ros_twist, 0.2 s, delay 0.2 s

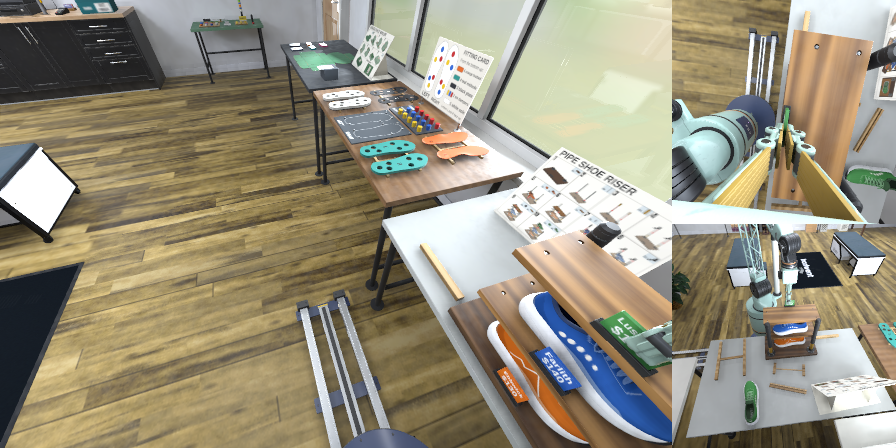R 367 -7 396, 0 0 -100, 81 -58 0, 4. Base. Head 37 48. Camera 43 258 731, 53 41 -74, 61 -80 0

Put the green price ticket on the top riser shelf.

twist: {linear: {x: 0.000, y: 0.000, z: 0.000}, angular: {x: 0.00, y: 0.00, z: 0.00}}
gripper: {position: 0.022}
cmd_vel: {linear: {x: 0.000, y: 0.000}, angular: {z: 0.00}}
head: {pan: 0.00, tilt: 0.00}
